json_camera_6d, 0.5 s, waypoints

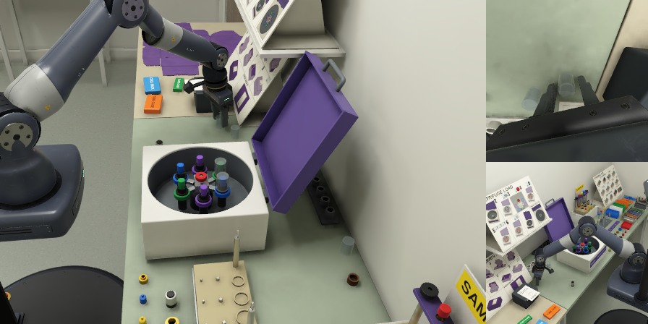R -71 -136 1420, 6 74 67, -53 -54 65, 42. Base. Camera 792, 6 -79 -61
{"arm": {"position": [-0.071, -0.136, 1.420], "rotation": [-0.844, 0.394, -0.363, -0.532, -0.541, 0.651], "gripper": 0.042}, "base": [0.000, 0.000, 0.000]}

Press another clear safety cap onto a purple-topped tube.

{"arm": {"position": [-0.071, -0.136, 1.420], "rotation": [-0.844, 0.394, -0.363, -0.532, -0.541, 0.651], "gripper": 0.018}, "base": [0.000, 0.000, 0.000]}
